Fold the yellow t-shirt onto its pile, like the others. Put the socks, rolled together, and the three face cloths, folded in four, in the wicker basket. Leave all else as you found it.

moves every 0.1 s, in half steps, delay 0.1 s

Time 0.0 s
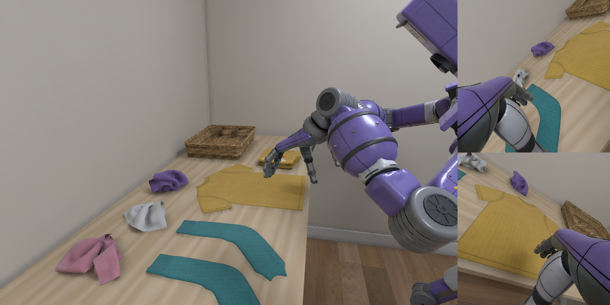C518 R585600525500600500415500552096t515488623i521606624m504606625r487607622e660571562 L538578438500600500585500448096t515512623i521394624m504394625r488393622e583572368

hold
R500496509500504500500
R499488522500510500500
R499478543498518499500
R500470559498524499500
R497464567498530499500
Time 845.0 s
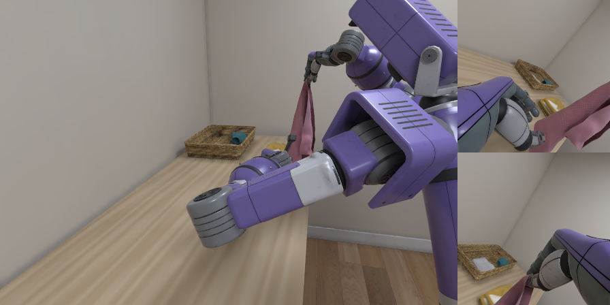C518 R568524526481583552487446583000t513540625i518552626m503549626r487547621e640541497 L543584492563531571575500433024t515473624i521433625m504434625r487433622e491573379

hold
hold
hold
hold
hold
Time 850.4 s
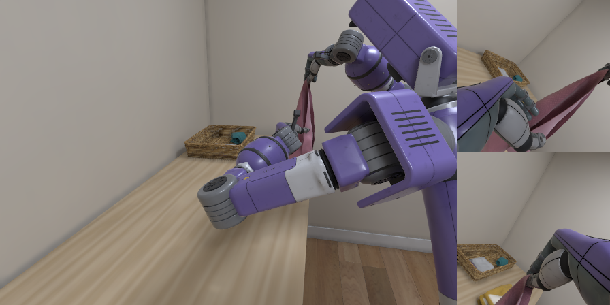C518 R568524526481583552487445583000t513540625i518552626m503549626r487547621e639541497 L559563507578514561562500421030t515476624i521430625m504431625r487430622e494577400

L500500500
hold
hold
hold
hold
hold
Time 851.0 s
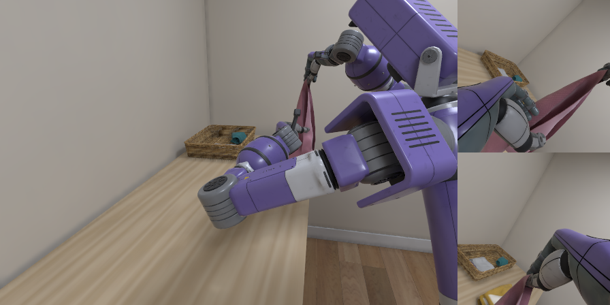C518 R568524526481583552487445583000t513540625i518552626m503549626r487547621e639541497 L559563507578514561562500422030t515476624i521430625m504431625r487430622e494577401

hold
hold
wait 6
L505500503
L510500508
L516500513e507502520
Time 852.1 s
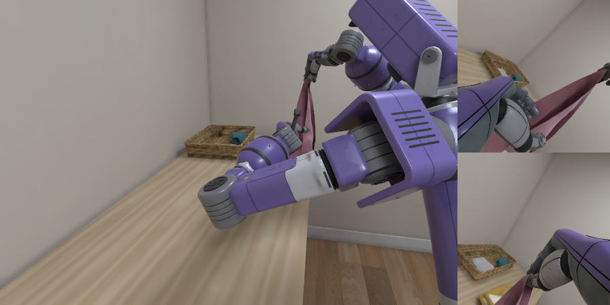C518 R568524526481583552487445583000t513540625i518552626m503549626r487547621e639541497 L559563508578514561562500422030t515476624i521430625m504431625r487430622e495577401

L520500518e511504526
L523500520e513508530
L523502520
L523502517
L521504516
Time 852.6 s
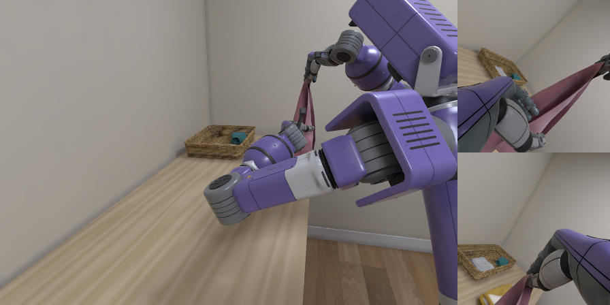C518 R568524526481583552487445583000t513540625i518553626m503549626r487547621e639541497 L565563512578514561562500421030t515476624i521430625m504431625r487430622e498579408

L514512512
L508522507500502500500
L501528503
L499530502500502500500
L499530502
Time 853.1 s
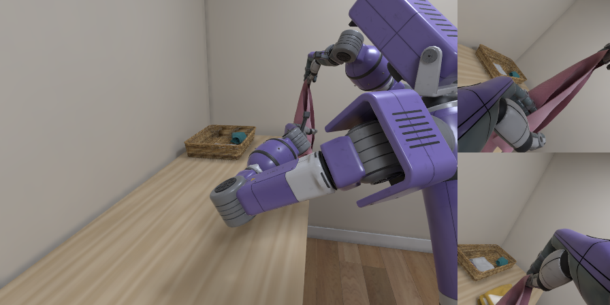C518 R568524526481583552487445583000t513540625i518553626m503549626r487547621e639541497 L568567515578514561561500421030t515476624i521430625m504431625r487430622e501582410

L500528500500502500500
L500528500500504500500
L498530499e499504490
L498530499500504500500
L498530499
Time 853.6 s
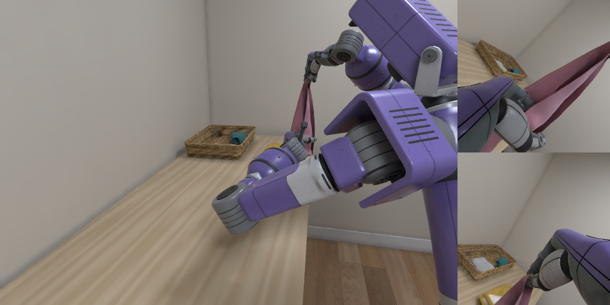C518 R568524526481583552487445583000t513540625i518553626m503549626r487547621e639541497 L568575515580514559559500420030t515476624i521430625m504431625r487430622e501586408

L497530501500504500500
L498526499
L498524499498504499500
L498516499
L497508501
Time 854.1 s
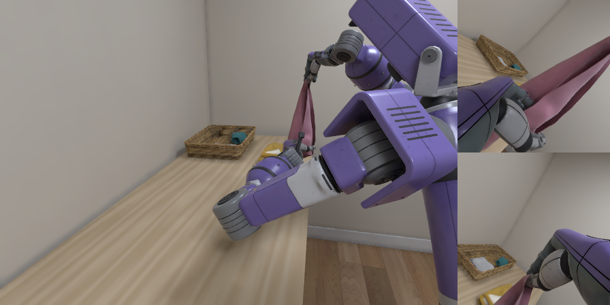C518 R568524526481583552487445583000t513540625i518553626m503549626r487547621e639541497 L567582514581514556557500418030t515476624i521430625m504431625r487430622e502588406

hold
L500500500
hold
hold
hold
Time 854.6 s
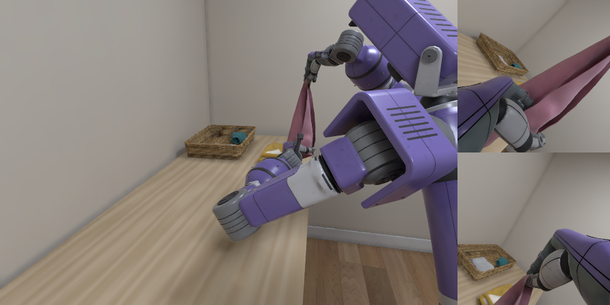C518 R568524526481583552487445583000t513540625i518553626m503549626r487547621e639541497 L567583514582514556556500417030t515476624i521430625m504431625r487430622e502588405

hold
hold
hold
hold
hold
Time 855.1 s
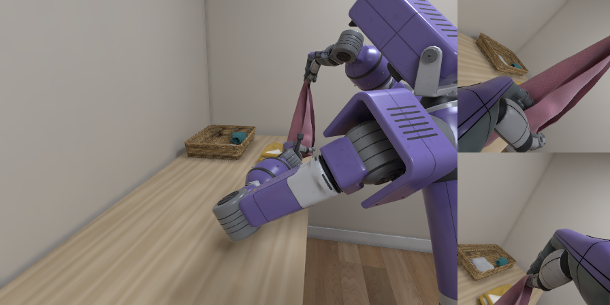C518 R568524526481583552487445583000t513540625i518553626m503549626r487547621e639541497 L567583514582514556556500417030t515476624i521430625m504431625r487430622e502588405

hold
hold
hold
hold
hold
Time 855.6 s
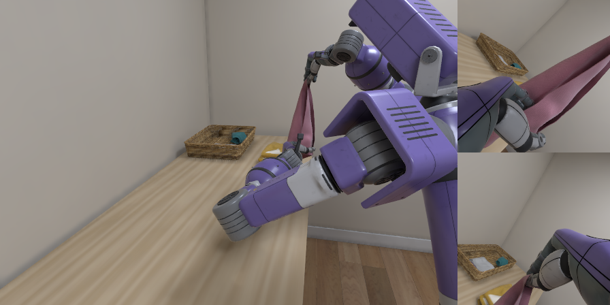C518 R568524526481583552487445583000t513540625i518553626m503549626r487547621e639541497 L567583514582514556556500417030t515476624i521430625m504431625r487430622e502588405

hold
hold
hold
hold
hold
hold
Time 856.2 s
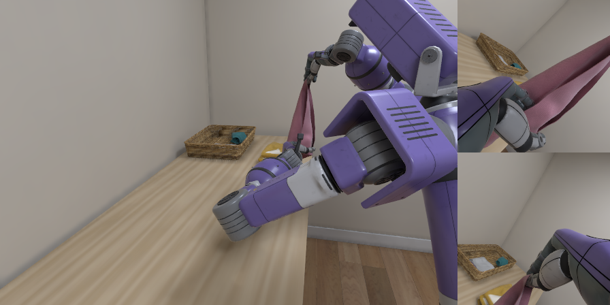C518 R568524526481583552487445583000t513540625i518553626m503549626r487547621e639541497 L567583514582514556556500417030t515476624i521430625m504431625r487430622e502588405

hold
hold
hold
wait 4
L499502502t500498500m500501500r500502500
L498504504t500494500i500504500m500505500r500505500
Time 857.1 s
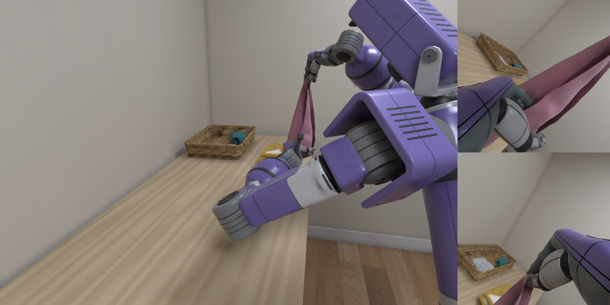C518 R568524526481583552487445583000t513540625i518553626m503549626r487547621e639541497 L567583514582514556556500417030t515476624i521430625m504431625r487430622e502588405

L497504505r500505500
L495502504t500495500m500505500r500505500
L496502503t500496500i500504500m500505500r500506500
L496502503t500496500m500505500r500505500
L497504505t500496500i500504500m500505500r500506500
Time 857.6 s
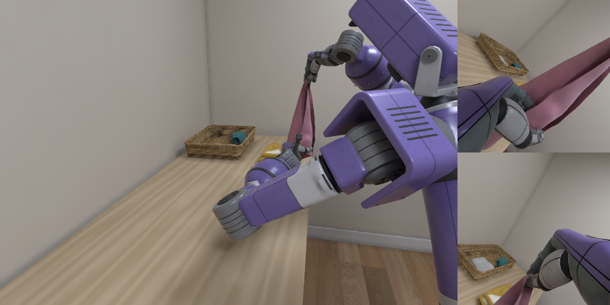C518 R568524526481583552487445583000t513540625i518553626m503549626r487547621e639541497 L566584515582514556556500417018t515469624i521435625m504437625r487437622e502588406

L497502505t500496500i500504500m500505500r500506500
L497502505t500496500i500504500m500505500r500506500
L496502503t500496500i500504500m500505500r500506500
L499502502t500496500i500504500m500505500r500506500
Lt500496500i500504500m500505500r500506500
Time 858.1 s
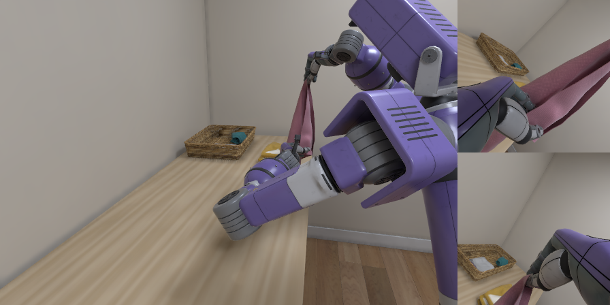C518 R568524526481583552487445583000t513540625i518553626m503549626r487547621e639541497 L565584516582514556556500417005t515463624i521441625m504445625r487447622e502588406

Lt500495500i500504500m500505500
Lt500494500i500505500m500506500
Lt500492499i500506500
Lt500497498i500507499
Lt500496498i500508498
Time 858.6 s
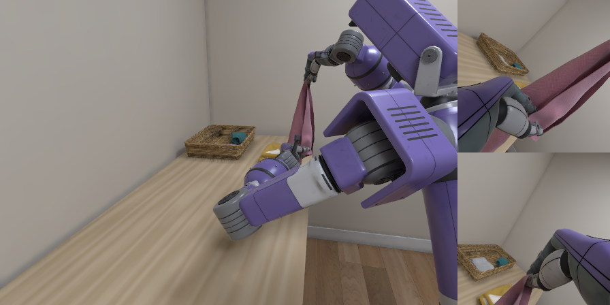C518 R568524526481583552487445583000t513540625i518553626m503549626r487547621e639541497 L565585517582514556556500417000t515462626i521445627m504449627r487452622e502588406

Lt500489497i499506498m501505497
Lt501479494i499508497m501506496
Lt502472490i498512495m501509495
Lt503471489i498514494
hold
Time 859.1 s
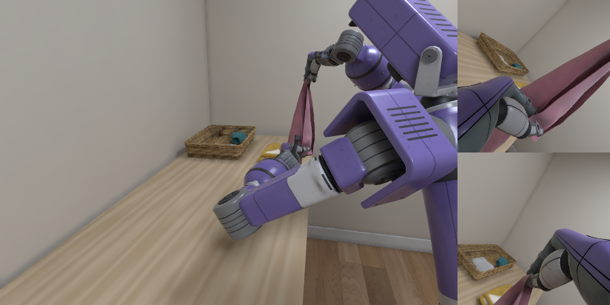C518 R568524526481583552487445583000t513540625i518553626m503549626r487547621e639541497 L565585516582514556556500417000t515462626i521447626m504450627r487452622e502588406

hold
hold
hold
hold
hold
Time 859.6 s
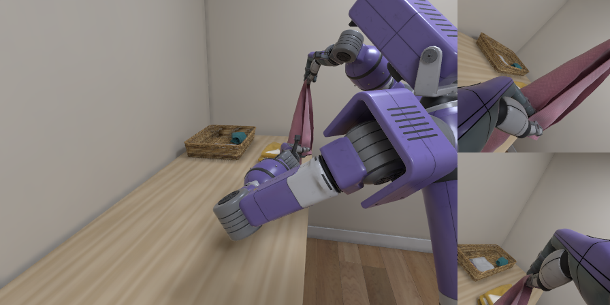C518 R568524526481583552487445583000t513540625i518553626m503549626r487547621e639541497 L565585517582514556556500417000t514461626i519447626m504449627r487452622e502588406

hold
hold
hold
hold
hold
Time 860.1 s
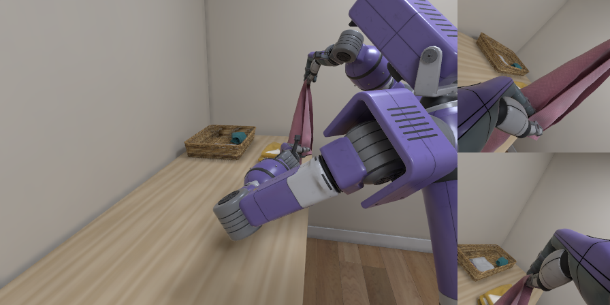C518 R568524526481583552487445583000t513540625i518553626m503549626r487547621e639541497 L565585517582514556556500417000t514461626i519447626m504449627r487452622e502588406

hold
hold
hold
hold
hold
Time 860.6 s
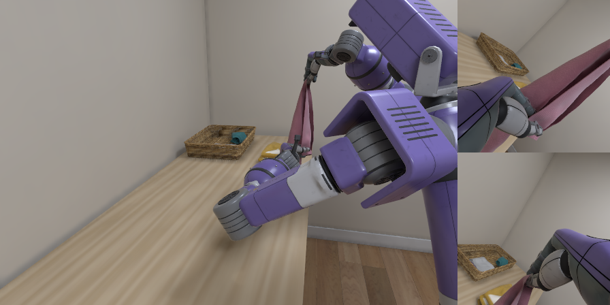C518 R568524526481583552487445583000t513540625i518553626m503549626r487547621e639541497 L565585517582514556556500417000t514461626i519447626m504449627r487452622e502588406

hold
hold
hold
hold
hold
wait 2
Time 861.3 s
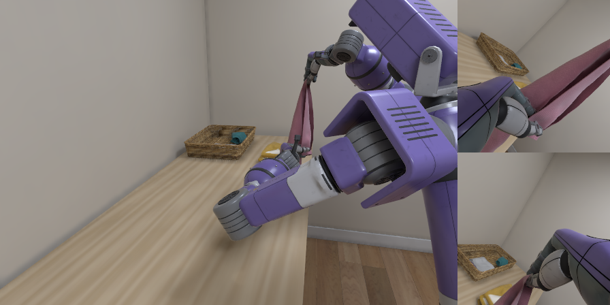C518 R568524526481583552487445583000t513540625i518553626m503549626r487547621e639541497 L565585516582514556556500417000t514461626i519447626m504449627r487452622e502588406

hold
hold
hold
hold
hold
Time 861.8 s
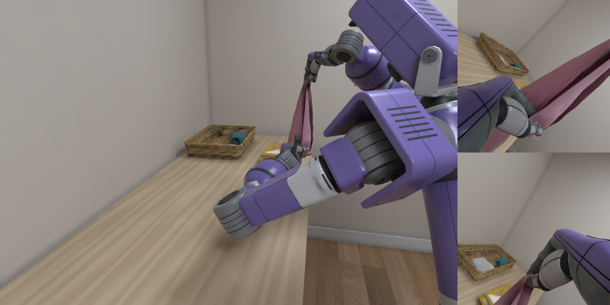C518 R568524526481583552487445583000t513540625i518553626m503549626r487547621e639541497 L565585517582514556556500417000t514461626i519447626m504449627r487452622e502588406

hold
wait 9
L490498497498500504500
R499500497 L481496492495500509500
R498500495 L470494488490500515500
R498502495498502499500 L464492487486500517500
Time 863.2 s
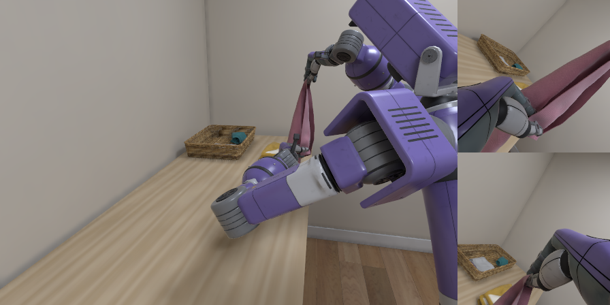C518 R568524526481583552487445583000t513540625i518553626m503549626r487547621e639541497 L564584516581517556556500417000t514461626i519447626m504449627r487452622e500585405

R499504493 L459490487484500521500
R498504492 L458490489484500521500
R499504490 L457488490484500521500e471424491
R500504491498502499500 L459490491486500522500e477428492
R500506491 L460488494488502523500e481434492
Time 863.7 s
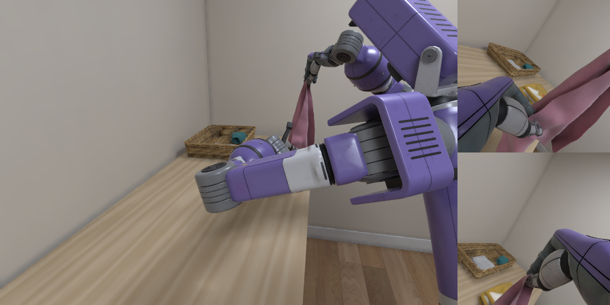C518 R567525524482584551487446583000t513540625i518553626m503549626r487547621e638541497 L553583513576538552557499418000t514461626i519447626m504449627r487452622e492567403

R499506490 L459488496488504523500e487442495
R497506489497502501500 L460488498486506522500
R498506487 L461486501488506523500
R498508487498502499500e498492499 L461486504488506523500
R500510488498502499500e504486500 L460488506488506523500
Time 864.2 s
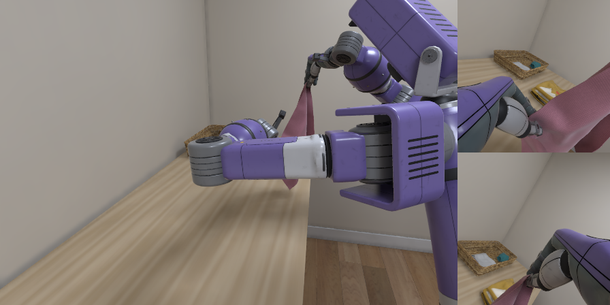C518 R567526521483585550489448584000t513540625i518553626m503549626r487547621e636542497 L543580511568558544554501416000t514461626i519447626m504449627r487452622e489553402

R500510488496502500500e513472501 L462486507488508521500
R499512486496502500500e512470500 L462486507490508522500
R497512485496502500500e510470499 L464484508489508524500
R499514486496502500500e508472498 L464486508489508524500
R500512484496502500500e510468499 L466482509490508522500
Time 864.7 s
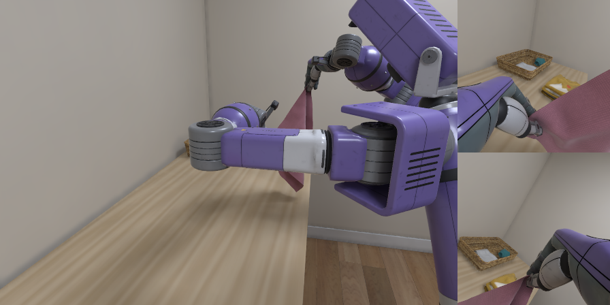C518 R567530518484586548490450586000t513540625i518553626m503549626r487547621e639536497 L532578513557575533548502412000t514461626i519447626m504449627r487452622e489545405

R498516483494504499500e506472497 L467484507490508522500e502486508
R498516483494504499500e503472495 L467482507490508522500e507480517
R498514483494502499500e502476496 L468482505492508523500e505476516
R499512481494502499500e503474495 L471478507494510524500
R499518481492502498500e502482496 L472482505493512521500
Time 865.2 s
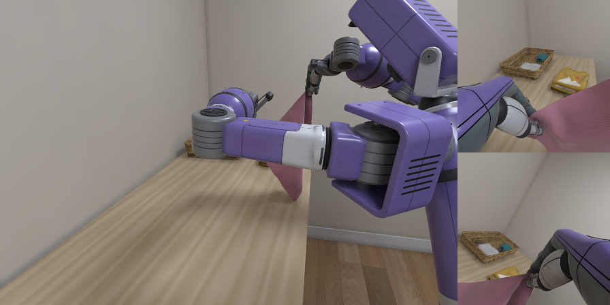C518 R566533513486588545492454588000t513540625i518553626m503549626r487547621e641529496 L523573514543587523541504409000t515461626i519447626m504449627r487452622e490539408

R498516483492502498500e500482496 L475478504494514519500
R496518482492502498500e496486495 L476478503496514520500
R496516482491502500500e496486495 L477478504497516521500
R497518480491502500500e494486494 L478478502498516520500
R497522480491504500500e496488495 L480482498498516517500
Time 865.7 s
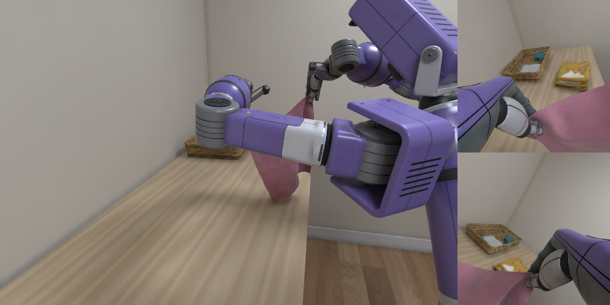C518 R566538508488591539493460591000t513540625i518553626m503549626r487547621e640524494 L515568515528595514528506404000t515461626i519447626m504450627r487452622e492535412

R498524478489504499500e493492496 L481480497499518518500
R498524478489502499500e495494497 L484482496499520518500
R498526478488502498500e496488495 L485484494499520518500
R497530480487502499500e497484494 L486488492499520515500
R496530477487504499500e497484494 L487486491499520513500
